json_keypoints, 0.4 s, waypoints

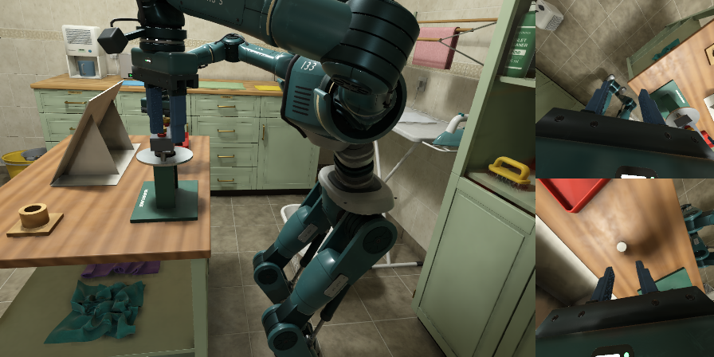R 519 -309 125, -1 0 -100, -94 34 1, 38. L 422 318 315, 1 0 -100, 62 -79 1, 52. Base. Camera 353 859 469, -17 -90 -40, -99 16 6
{"right": {"points": [520.7, -309.5, 245.2, 546.7, -319.2, 124.9, 491.8, -299.5, 125.6]}, "left": {"points": [420.0, 317.7, 435.4, 443.6, 289.7, 315.6, 399.4, 346.0, 315.2]}, "base": [0.0, 0.0, 0.000]}

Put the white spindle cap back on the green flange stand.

{"right": {"points": [520.9, -323.3, 170.2, 549.1, -323.0, 50.0, 490.7, -324.5, 50.5]}, "left": {"points": [420.0, 317.9, 435.3, 443.6, 289.9, 315.6, 399.5, 346.3, 315.1]}, "base": [0.0, 0.1, 0.000]}
